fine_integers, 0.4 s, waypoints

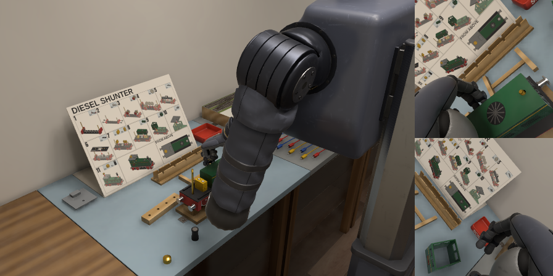R 439 -299 262, 0 0 -100, 94 34 0, 32, tips 15 23 124, 24 70 125, 6 70 125, -10 40 66, -21 39 60. L 402 -33 106, -3 10 -99, -100 4 4, 47, tips 16 -13 124, 24 -75 125, 6 -75 125, -10 -43 56, -22 -42 51. Base. Camera -257 766 774, 58 -66 -48, -75 -66 0
43926,-29933,26174,-18014,-25697,15,3185,1494,2325,12402,2398,7008,12519,610,7012,12502,-974,4002,6618,-2099,3900,5981,40213,-3318,10649,-21465,22278,1489,4713,1576,-1324,12446,2413,-7545,12518,630,-7530,12521,-981,-4289,5621,-2198,-4201,5119,0,0,0

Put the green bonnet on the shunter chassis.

43934,-29926,26109,-18071,-25670,41,3160,1509,2268,12402,2393,6954,12515,608,7018,12499,-977,4004,6588,-2154,3907,5911,40204,-3314,10598,-21480,22296,1536,6064,1577,-678,12442,2407,-8417,12512,633,-8457,12516,-981,-4089,6021,-2198,-4201,5419,-2,-1,-3
